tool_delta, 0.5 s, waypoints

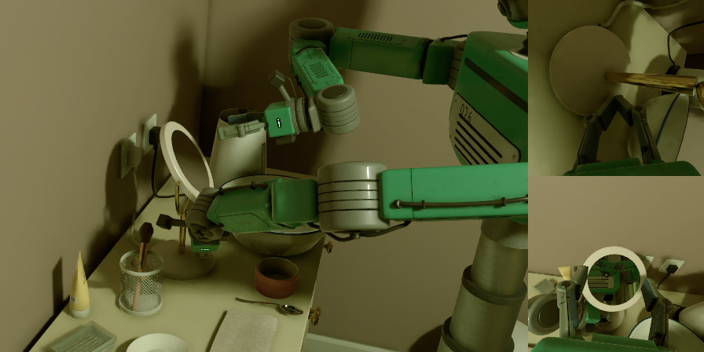R -22 448 1179, -93 32 15, 19 9 98, 80. L -58 725 1185, -10 74 66, -14 -67 73, 0. Camera 775, 5 42 91, 99 -11 0

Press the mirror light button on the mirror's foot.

R499500500500500500536 L497495518500500500500
